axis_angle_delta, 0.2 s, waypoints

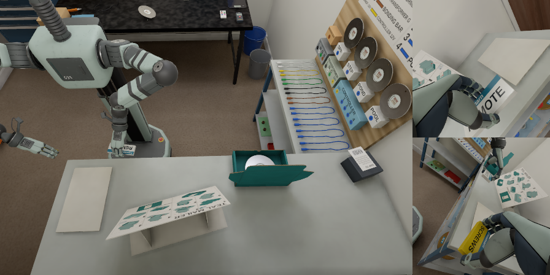R 388 -170 986, -10 3 -99, 33 95 0, 65, tips 13 4 105, 18 81 106, 3 82 105, -10 81 102. L 390 162 985, -1 -10 -100, -99 13 -1, 43, tips 13 -10 105, 18 -65 105, 3 -65 105, -10 -65 102. Base. Camera 860 549 1874, -50 2 -86, 4 100 0

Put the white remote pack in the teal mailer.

right position: 0.0 0.1 0.0; rotation: -0.98 0.11 0.19 0.1; gripper: 5.1; thumb: 0.0 2.2 -0.2; index: -0.1 -1.3 0.2; middle: 0.0 -0.4 0.0; ring: 0.0 -0.5 0.1
left position: 0.0 0.1 0.0; gripper: 2.8; thumb: 0.1 -2.3 -0.4; index: 0.0 1.3 -0.2; middle: 0.0 0.6 -0.1; ring: 0.0 0.2 0.0
base: -0.1 2.7 -0.1
